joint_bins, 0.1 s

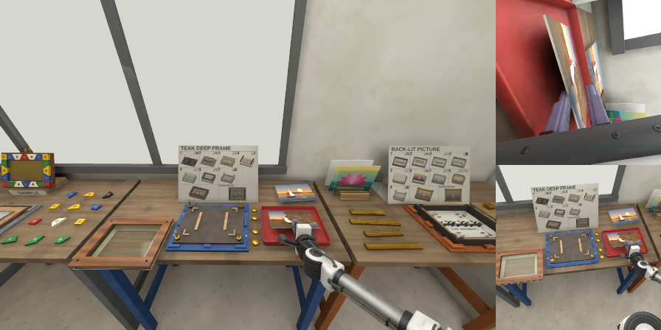R joints 93 86 -115 124 -7 -33 0, 757 -192 45, 93 0 -37, 37 0 93, 24. Torso joints 675. Base. Camera 260 1 629, 86 1 -51, 1 -100 0

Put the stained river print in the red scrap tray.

121 140 126 127 144 127 129 55 128 128 128 128
